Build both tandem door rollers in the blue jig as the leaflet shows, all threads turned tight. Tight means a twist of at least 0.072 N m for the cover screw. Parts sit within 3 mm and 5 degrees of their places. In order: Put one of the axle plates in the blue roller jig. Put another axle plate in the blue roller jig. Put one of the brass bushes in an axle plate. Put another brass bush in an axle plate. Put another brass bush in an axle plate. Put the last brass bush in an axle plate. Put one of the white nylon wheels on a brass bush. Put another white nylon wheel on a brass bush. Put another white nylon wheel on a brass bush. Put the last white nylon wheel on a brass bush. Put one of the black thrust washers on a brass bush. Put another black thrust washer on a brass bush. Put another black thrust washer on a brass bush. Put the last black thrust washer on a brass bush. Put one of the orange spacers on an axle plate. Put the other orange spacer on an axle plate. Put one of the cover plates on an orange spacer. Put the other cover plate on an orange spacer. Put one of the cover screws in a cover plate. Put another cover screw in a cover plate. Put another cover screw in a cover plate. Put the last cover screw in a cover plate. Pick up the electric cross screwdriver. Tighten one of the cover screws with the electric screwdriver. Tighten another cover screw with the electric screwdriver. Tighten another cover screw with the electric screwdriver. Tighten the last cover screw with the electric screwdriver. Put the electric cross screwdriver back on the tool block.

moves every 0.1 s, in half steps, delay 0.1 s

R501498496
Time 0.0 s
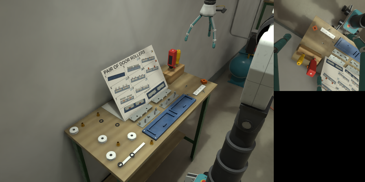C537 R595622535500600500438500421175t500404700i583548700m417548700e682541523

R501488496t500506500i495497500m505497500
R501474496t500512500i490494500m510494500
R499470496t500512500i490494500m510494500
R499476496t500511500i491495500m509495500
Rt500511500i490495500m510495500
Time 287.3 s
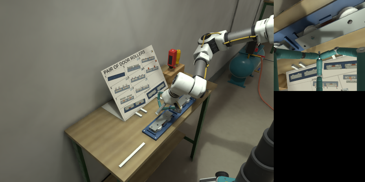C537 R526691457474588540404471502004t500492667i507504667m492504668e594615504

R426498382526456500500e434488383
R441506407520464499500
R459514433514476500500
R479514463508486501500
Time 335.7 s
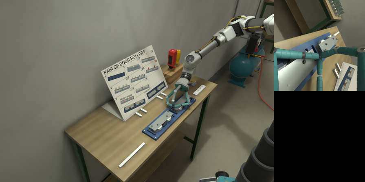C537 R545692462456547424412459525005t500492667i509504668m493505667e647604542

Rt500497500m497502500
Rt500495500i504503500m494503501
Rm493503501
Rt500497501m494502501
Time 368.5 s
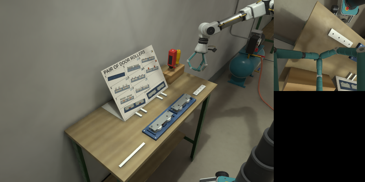C537 R598686543489596473432473432004t500492667i507504668m493504667e687575545

R442504356446554494500
R437506360444550494500
R435506361442548494500
R433508361442546494500
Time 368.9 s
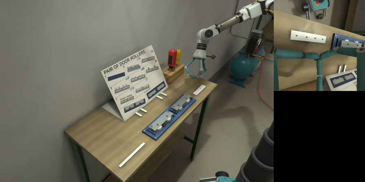C537 R588686519481585451416461464004t500492667i507504668m493504667e681575547

R433506363444544496500
R436510371448542497500
R440512382454538497500
R451518408468528497500
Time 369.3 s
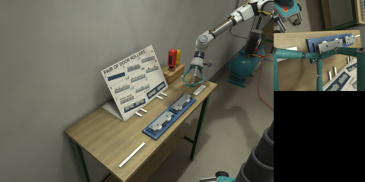C537 R577687498470569434410457497004t500492667i507504668m493504667e670576548

R463522434
R479518461
R491510478496502499500
hold
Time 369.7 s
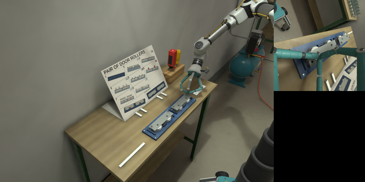C537 R570690487464562430410459510004t500492667i507504668m493504667e660579548

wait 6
R500498498
hold
hold
hold
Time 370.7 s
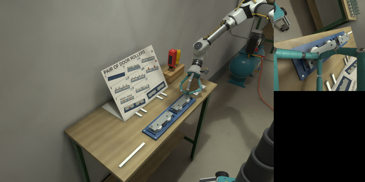C537 R570690487464562430409459510004t500492667i507504668m493504667e659579548

R502498500489500506500
R502500502476500513500t500502499m502500500
R501500506471500516500e501550494
R499498506473500516500e507556493
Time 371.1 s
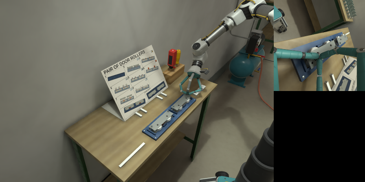C537 R570690487463556426411457513004t500492667i507504668m493505668e658580548

R501496506476500515500e520562491
R501496504478500513500e522564489
R501498504478500511500e526570486
R501500506476500513500e525580481
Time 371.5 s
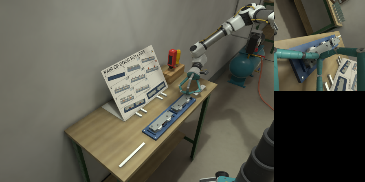C537 R569689488459543419414452518004t500492667i507504668m493505668e660589547

R503500508474500514500e524586477
R505500509478500513500e519570479
Re510546485
hold
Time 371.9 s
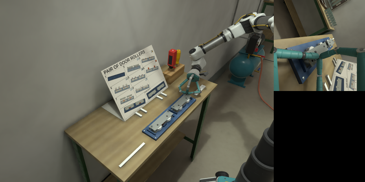C537 R569689489457529415417449524004t500492667i507504668m493505668e664600544

hold
hold
hold
R501500496
R501502496e505512495
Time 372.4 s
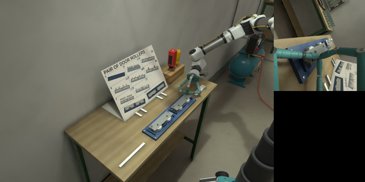C537 R569689489457527414418449525004t500492667i507504668m493505668e665603543

R501504496e503514494
R503506496e507518493
Re503516494
R502504498
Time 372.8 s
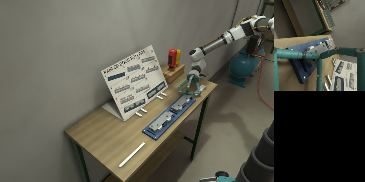C537 R569690489457527414418449525004t500492667i507504668m493505668e665604543

R500502498e503514494
R500504498e507516493
Re507516493
hold
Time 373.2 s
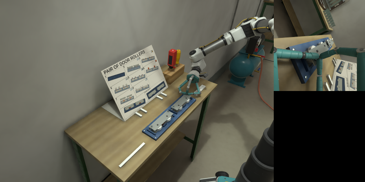C537 R569690489457527414418449525004t500492667i507504668m493505668e666606542

hold
hold
hold
hold
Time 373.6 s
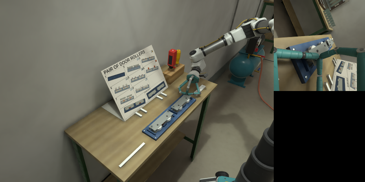C537 R569691489456527414418449525004t500492667i507504668m493505668e667607542

hold
R503496496
R503496496500500498500
Re509510495
hold
R503498494
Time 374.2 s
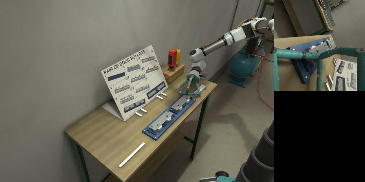C537 R569690489457528414418449525004t500492667i507504668m493505668e667607542

hold
R501498496e505512495
Rt500501499m502499498
hold
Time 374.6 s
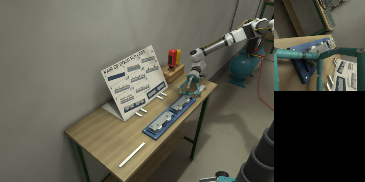C537 R570691489457528414418449525004t500492667i507504668m493505668e668608541

hold
hold
hold
Rt500501500i498499499m501500500
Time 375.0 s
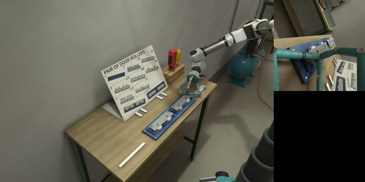C537 R569691489457528414418449525004t500492667i507504667m493505667e669609541

Rt500500501i499500500m501500500
Rt500499500i501500500m499500500
Rt500498500i502501500m498501500
Rt500497499i502501499
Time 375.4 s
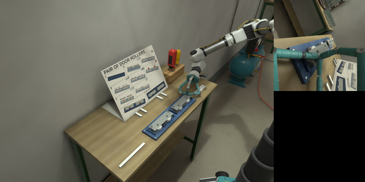C537 R569691489457528414418449525005t500492667i508505668m492505667e669609541

Rt500497500i502502500m497502500
Rt500495500i504503500m495503500
Rt500494501m495503500
Rt500494501m497501500
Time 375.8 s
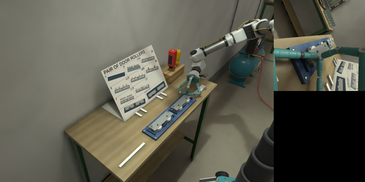C537 R569690489457528414418449525012t500488666i511507667m489507667e669609541

Rt500495502i501500500m500500501
R502500498502500500500t500496502
R503498496504500499500t500496502
R503496496511500494500e512488504
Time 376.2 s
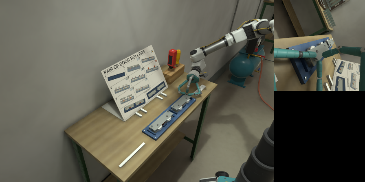C537 R569690489457528414417449525018t500485667i513508667m486508668e669608541

R503494496520500489500
R503494496531500484500
R502494498544502478500
R500496498552502473500
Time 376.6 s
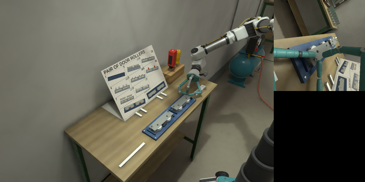C537 R570691489459537417415452521019t500483668i513508668m487508668e670604543

R500494498557502472500t500499501
R501494496559502472500t500500501
R499492496559502472500t500502500
R497494495559502472500t500503499
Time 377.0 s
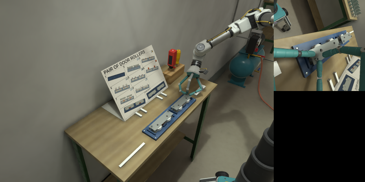C537 R571693490467565431408461508020t500482669i513508668m487508668e670593546

R495496495561502472500m500499499
R494498497561502472500
R492500497563504473500
R492500501554504477500
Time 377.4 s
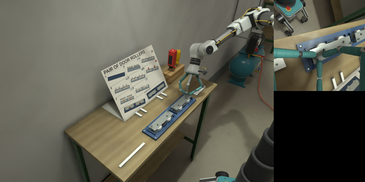C537 R571694490479587455403476498018t500484668i513508668m486508668e667594546

R494498501537504485500
hold
hold
hold
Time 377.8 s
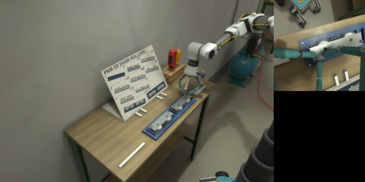C537 R571695492488596476401486495018t500484668i513508668m487507667e661601544

hold
hold
R502484498
R502466498
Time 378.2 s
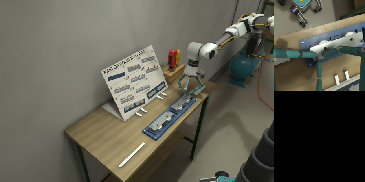C537 R571695492488597477401487495018t500484668i513508668m487507667e661601544

R500446498
R501434496
R500436498
R503446496
